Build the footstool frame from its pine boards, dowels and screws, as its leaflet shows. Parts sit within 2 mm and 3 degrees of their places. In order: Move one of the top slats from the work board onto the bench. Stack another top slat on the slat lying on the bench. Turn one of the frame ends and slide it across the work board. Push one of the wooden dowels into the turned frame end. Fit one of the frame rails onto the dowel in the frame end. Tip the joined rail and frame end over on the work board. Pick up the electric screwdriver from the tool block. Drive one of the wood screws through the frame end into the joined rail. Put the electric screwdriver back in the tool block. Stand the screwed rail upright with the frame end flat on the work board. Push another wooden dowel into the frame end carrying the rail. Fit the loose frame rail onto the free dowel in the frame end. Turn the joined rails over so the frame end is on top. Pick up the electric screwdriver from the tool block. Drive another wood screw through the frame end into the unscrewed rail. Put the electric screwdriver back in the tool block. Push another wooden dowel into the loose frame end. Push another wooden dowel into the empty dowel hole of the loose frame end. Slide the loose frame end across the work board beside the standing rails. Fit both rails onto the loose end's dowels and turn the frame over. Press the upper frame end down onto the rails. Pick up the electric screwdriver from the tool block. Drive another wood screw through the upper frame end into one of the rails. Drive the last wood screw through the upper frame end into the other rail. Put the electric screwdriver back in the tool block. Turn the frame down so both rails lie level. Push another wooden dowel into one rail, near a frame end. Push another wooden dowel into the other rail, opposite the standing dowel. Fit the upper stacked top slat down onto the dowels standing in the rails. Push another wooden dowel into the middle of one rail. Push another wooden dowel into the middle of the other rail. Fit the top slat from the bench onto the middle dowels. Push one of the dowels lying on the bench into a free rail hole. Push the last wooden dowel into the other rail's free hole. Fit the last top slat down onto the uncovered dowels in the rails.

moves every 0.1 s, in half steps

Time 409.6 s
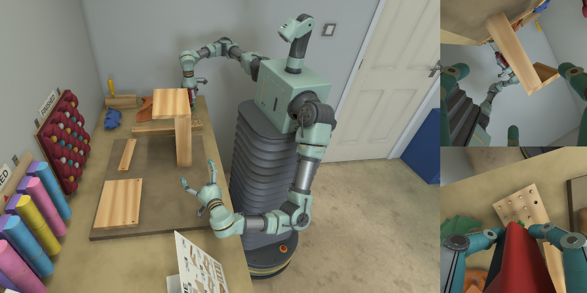C539 R469683580507600503443506418038t500477646i526515646m475513646e516620627 L494683427462504593407499462128t500572646i562464647m438463647e583692392

hold
hold
R503494498
hold
hold
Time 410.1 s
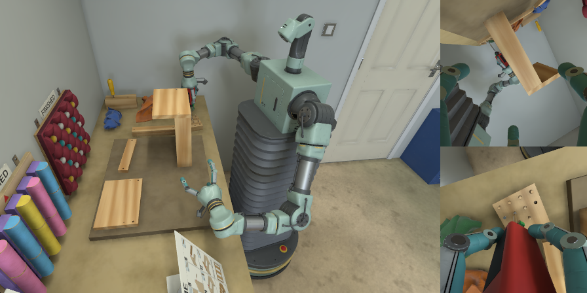C539 R469683580507600503443506418038t500477646i526515646m475513646e516620627 L494683427462504593407499462128t500572646i562464647m438463647e583692392

hold
hold
hold
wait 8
R502496499
R502498499
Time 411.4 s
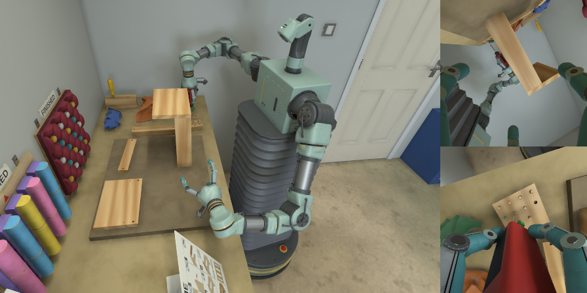C539 R469683580507600503442506418038t500477646i526515646m475513646e516620627 L494683427462504593407499462128t500572646i562464647m438463647e583692392

R502500499
R504500499
hold
R504498499
R503498498
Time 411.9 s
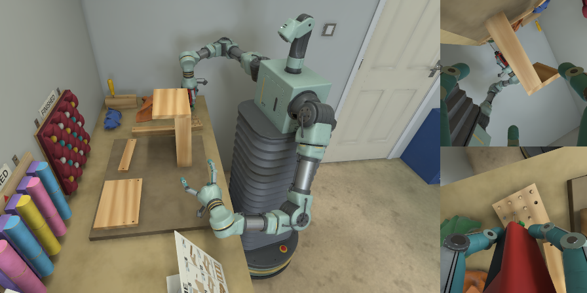C539 R469684580507600503443506418038t500477646i526515646m475513646e516620627 L494683427462504593407499462128t500572646i562464647m438463647e583692392

R503500498
hold
hold
hold
R502496499
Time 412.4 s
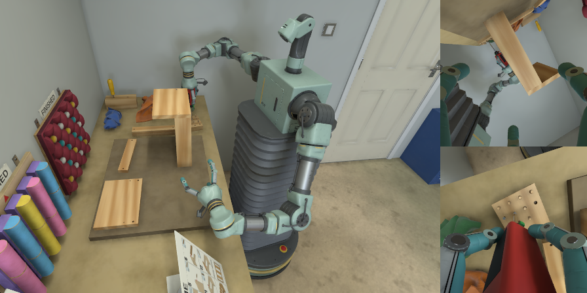C539 R469684580507600503442506418038t500477646i526515646m475513646e516620627 L494683426462503593407499462128t500572646i562464647m438463647e583692392

hold
hold
hold
hold
hold
